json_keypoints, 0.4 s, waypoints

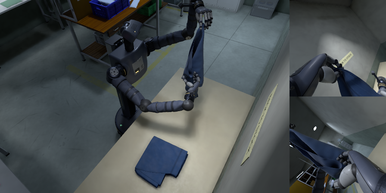R 551 33 1220, -83 53 17, 54 84 0, 68, tips 15 7 125, 21 90 126, 4 90 125, -12 88 122, -27 89 109. L 545 133 1521, 51 -49 -71, -51 49 -71, 0, tips 20 -46 122, 31 -56 126, 4 -50 124, -13 -47 122, -27 -49 109. Base. Camera 931 -851 2147, -43 47 -77, 79 61 -7
{"right": {"points": [650.5, -30.3, 1199.7, 527.0, -4.4, 1220.3, 574.3, 70.3, 1220.4], "thumb": [15.0, 6.6, 124.7], "index": [21.2, 90.3, 125.8], "middle": [3.9, 89.8, 125.4], "ring": [-12.4, 88.4, 121.8], "little": [-27.2, 89.0, 109.3]}, "left": {"points": [483.8, 192.4, 1606.2, 539.6, 138.2, 1514.3, 549.8, 128.4, 1528.4], "thumb": [20.2, -46.1, 122.4], "index": [30.6, -55.8, 126.5], "middle": [4.0, -49.6, 123.6], "ring": [-12.5, -47.4, 121.7], "little": [-27.4, -49.5, 109.3]}, "base": [0.0, 0.0, 0.000]}

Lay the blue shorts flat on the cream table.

{"right": {"points": [627.8, -20.0, 1202.1, 504.7, 6.5, 1222.7, 551.3, 80.0, 1222.8], "thumb": [14.9, 6.2, 124.7], "index": [21.2, 88.2, 125.8], "middle": [3.9, 87.8, 125.4], "little": [-27.4, 90.3, 109.5]}, "left": {"points": [483.2, 192.2, 1606.9, 539.0, 137.9, 1515.1, 549.2, 128.1, 1529.2], "thumb": [18.8, -70.3, 109.0], "index": [19.8, -36.5, 117.6], "middle": [4.6, -44.3, 120.7], "ring": [-12.6, -47.3, 121.7], "little": [-27.3, -49.4, 109.3]}}
